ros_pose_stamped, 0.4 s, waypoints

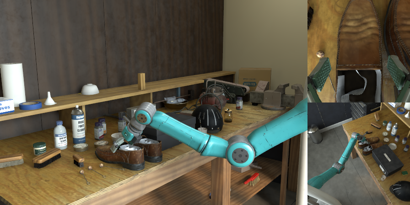R 1132 -276 70, 47 -45 -76, -69 -72 0, 93. Camera 1028 1082 534, -3 -98 -19, -100 4 -2
pose: {position: {x: 1.1323, y: -0.2759, z: 0.0701}, orientation: {x: 0.870, y: -0.348, z: 0.323, w: 0.129}}
gripper: {position: 0.0930}

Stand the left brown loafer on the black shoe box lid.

pose: {position: {x: 1.1348, y: -0.2795, z: 0.0520}, orientation: {x: 0.870, y: -0.348, z: 0.325, w: 0.128}}
